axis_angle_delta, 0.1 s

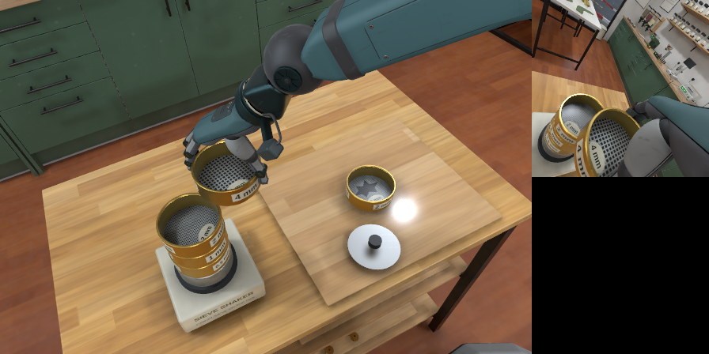R 587 483 295, 0 -1 -100, 75 66 -1, 96, tips 15 -11 122, 21 107 122, 3 105 126. Base. Camera 184 601 763, 59 -27 -77, -49 -87 -7

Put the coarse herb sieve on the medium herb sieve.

position: -0.2 4.7 0.0; rotation: 0.18 -0.06 0.98 2.7; gripper: 8.8; thumb: 0.0 1.4 0.3; index: -0.1 -0.7 0.2; middle: 0.0 -0.8 0.1
base: 0.0 0.0 0.0
